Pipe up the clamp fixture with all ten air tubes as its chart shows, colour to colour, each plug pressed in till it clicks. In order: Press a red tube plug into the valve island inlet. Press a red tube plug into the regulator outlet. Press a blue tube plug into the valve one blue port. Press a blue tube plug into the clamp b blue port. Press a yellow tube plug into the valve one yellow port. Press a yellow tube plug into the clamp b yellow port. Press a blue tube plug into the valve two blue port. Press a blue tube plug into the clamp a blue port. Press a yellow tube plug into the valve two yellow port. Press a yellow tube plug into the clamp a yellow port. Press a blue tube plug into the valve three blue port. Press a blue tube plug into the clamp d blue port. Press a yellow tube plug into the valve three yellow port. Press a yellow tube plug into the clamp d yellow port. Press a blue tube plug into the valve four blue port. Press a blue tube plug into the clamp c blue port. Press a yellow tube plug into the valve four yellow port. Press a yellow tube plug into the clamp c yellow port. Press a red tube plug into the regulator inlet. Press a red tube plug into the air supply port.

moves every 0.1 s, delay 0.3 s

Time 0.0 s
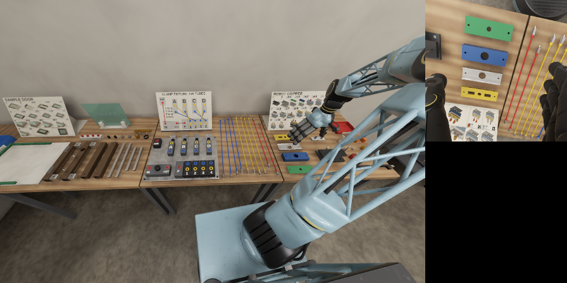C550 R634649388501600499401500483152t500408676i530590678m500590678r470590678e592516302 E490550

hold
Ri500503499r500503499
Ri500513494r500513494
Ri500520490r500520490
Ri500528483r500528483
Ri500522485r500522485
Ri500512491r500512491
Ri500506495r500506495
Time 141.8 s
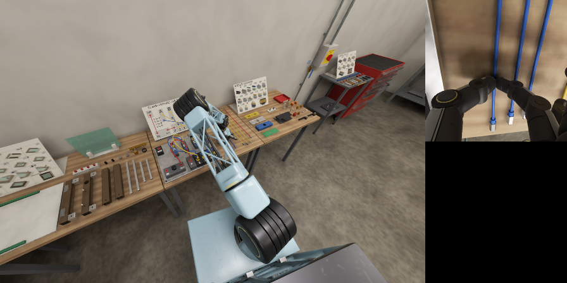C549 R525737457514599507587484546000t500488675i530610668m500508678r470612668e477589377 E483549

R518503468t500520490i500492505m500466479r500499500
R520503464t500520490r500499501
R520502463i500492504m500466479r500500499e513481499
R520502463r500501499
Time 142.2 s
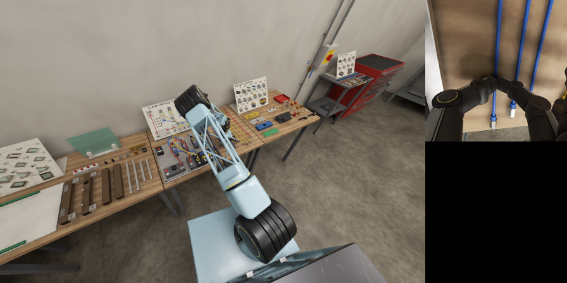C549 R529738450514599508587484546000t500491673i530608670m500507677r470610669e479585377 E483549

R518502465i500494503m500465479
R515502472t500520490i500495502
R510502480i500496502
R505502489
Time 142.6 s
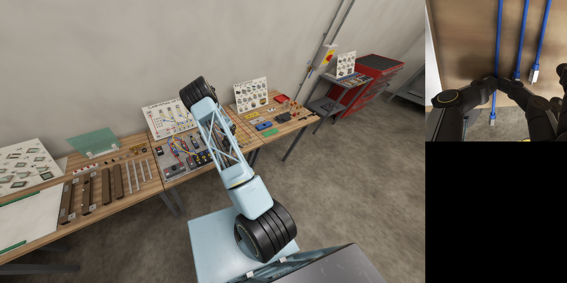C549 R537738435514599508587484546000t500491673i530599674m500508677r470604672e485576377 E483549

hold
hold
Rt500520490
hold
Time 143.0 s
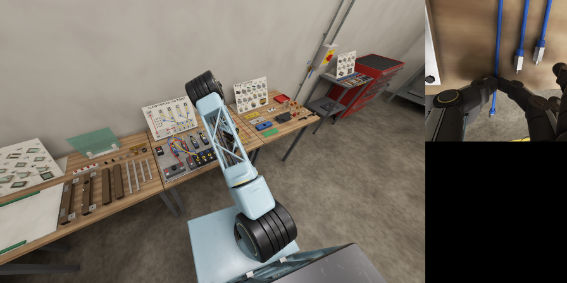C549 R540738429514599508587484546000t500492673i530595676m500508677r470603673e491571377 E483549

R501499499
R501496498m500465479
R501491495500502499500t500514494i500508496m500474486r500510494
R502487491501504497500t500503499i500517491m500490496r500517488
R504489482502508494500t500492502i500522487m500506501r500514490
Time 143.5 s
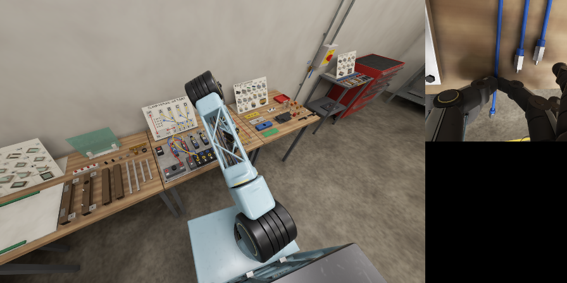C549 R540738428514599507587485546000t500491674i530595676m500508677r470603673e491571377 E483549

R506495473502513491500t500495502i500519487m500504501r500515488
R507499467501516489500t500493501i500513489m500507500r500509492
R507502467501516489500t500498501i500509493m500502500
R506506473500514490500t500495500m500505500e450533480
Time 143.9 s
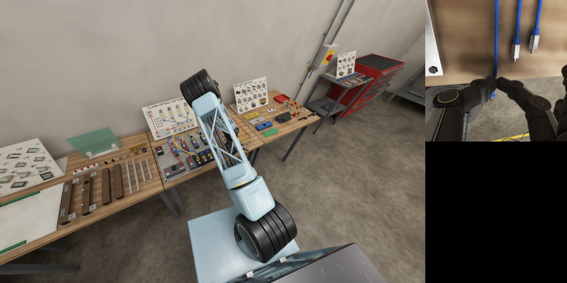C549 R541734424518598508589480540000t500489675i530610668m500509678r470616665e486569373 E483549

R506511481500510493500t500493500m500507500r500504497e461534487
R503512490500505496500t500491500m500509500e477525494
R501510496r500502498e492514500
R501506499t500496500r500501499e497507501
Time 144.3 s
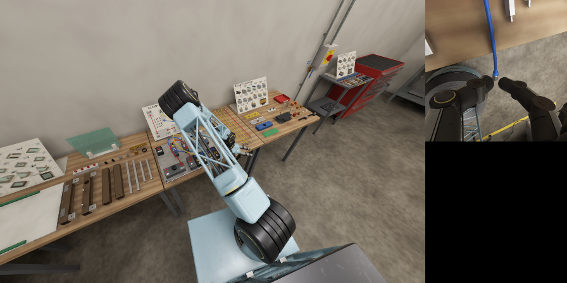C549 R544734411533594504592467519007t500484676i530624657m500514678r470622660e466577365 E483549

Rm500501500e498503500
Re500500500
hold
hold
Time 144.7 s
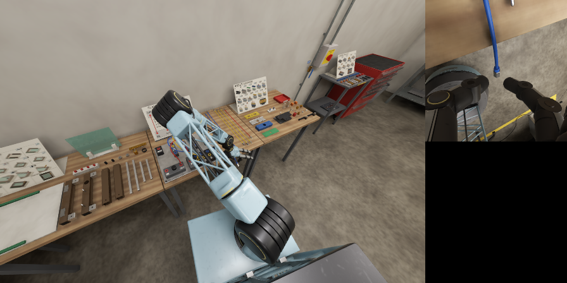C549 R545738408536593502592464515023t500476676i530625657m500522678r470625657e460584364 E483549

R501502502497500500500
R501504505494499499500
R503507507491499499500
R504510506491499499500
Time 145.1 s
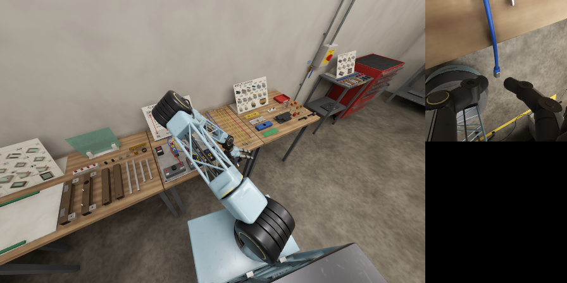C549 R545738408536593502592464515024t500475676i530625657m500523678r470625657e461584364 E483549

R506512504493499499500
R506513502
R505512500499499500500
R505511498
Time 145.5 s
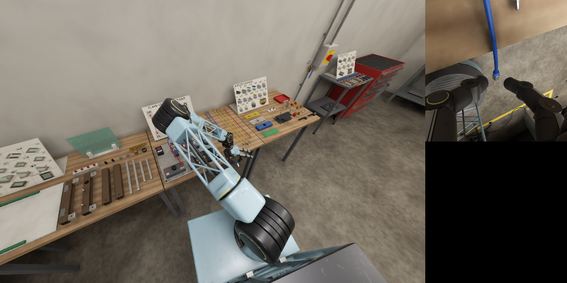C549 R546740411537592492591465520024t500475676i530625657m500523678r470625657e458594365 E483549

R504508499500500500500
R502505500
hold
hold
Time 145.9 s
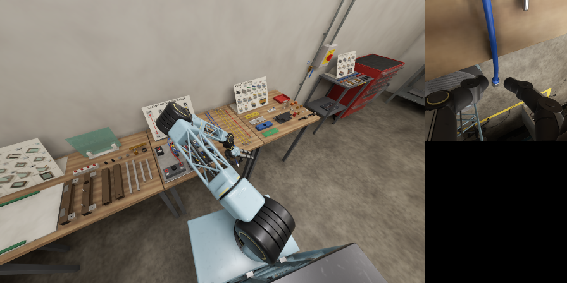C549 R548746411538592490591465523024t500475676i530625657m500523678r470625657e459599368 E483549

hold
Rt500504500m500497500
Rt500505500m500495500
Rt500505500m500495500
Rt500505500m500495500
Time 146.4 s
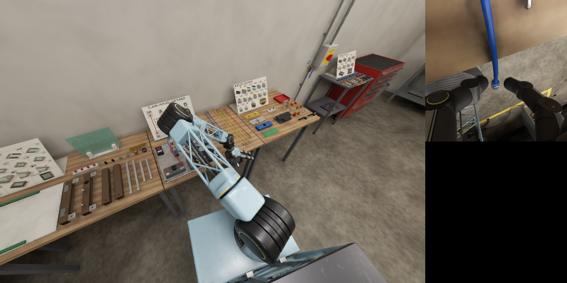C549 R549747411538592490591465522024t500475676i530625657m500522678r470625657e459600369 E483549

Rt500505500m500495500
Rt500505500m500495500
Rt500501500m500499500
Rt500508497i500497503m500486494r500497503
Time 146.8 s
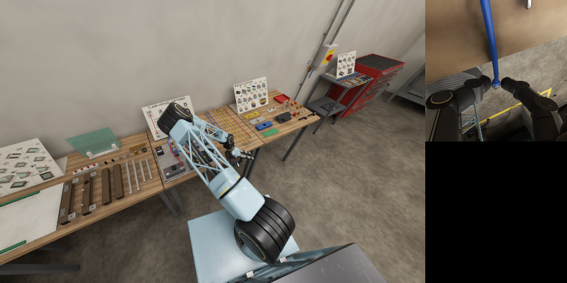C549 R549747411538592490591465522014t500480676i530625657m500517678r470625657e459600369 E483549

Rt500517492i500493506m500473486r500493506
Rt500523488i500493506m500464479
Ri500492506m500466481r500492506
Rt500523489i500492506m500465481r500492506
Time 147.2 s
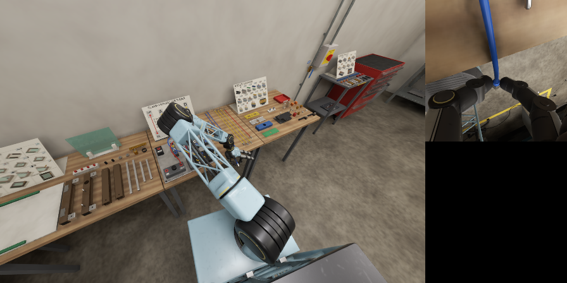C549 R549747411538592490591465522008t500483676i530624658m500515678r470624658e459600369 E483549

Ri500492506r500492506
Rt500522490i500492505r500492505
Ri500492505r500492505
R501497499500499501500i500492505r500492505
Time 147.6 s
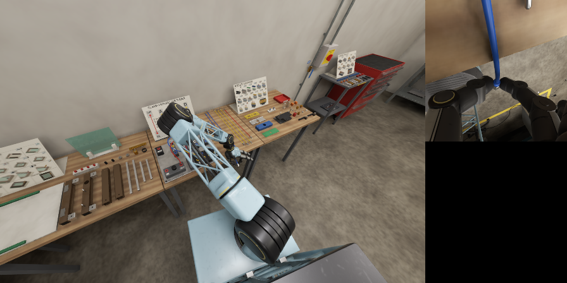C549 R549747411538592490591465522006t500485675i530614666m500514677r470614666e459600369 E483549

R501492499500498502500i500492505r500492505
R502483498501496504500i500494503r500493504
R503474496502494507500
R504467495502492509500e536443502
